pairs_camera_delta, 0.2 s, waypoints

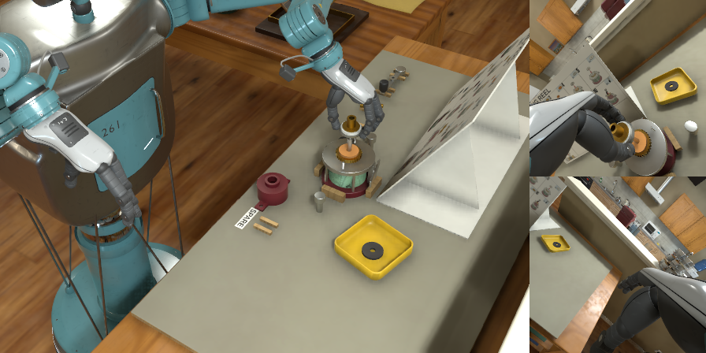R -228 28 902, 3 73 68, 83 36 -42, 96, tips 15 -12 123, 21 106 124, 4 106 125. L 167 -96 1252, 3 73 68, -93 -23 29, 40, tips 16 -18 125, 24 -73 126, 6 -73 125. Base. Camera 944, -3 -73 -68

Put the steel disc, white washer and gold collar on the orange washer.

R: position x=+0 y=+0 z=+0 thumb thumb_x=+0 thumb_y=+0 thumb_z=+0 | L: position x=+0 y=+10 z=+10 grip=-15 thumb thumb_x=+0 thumb_y=-9 thumb_z=-1 index index_x=-1 index_y=+5 index_z=-1 middle middle_x=+0 middle_y=+4 middle_z=-1 | base forward=+0 left=+0 turn_left=+0.0
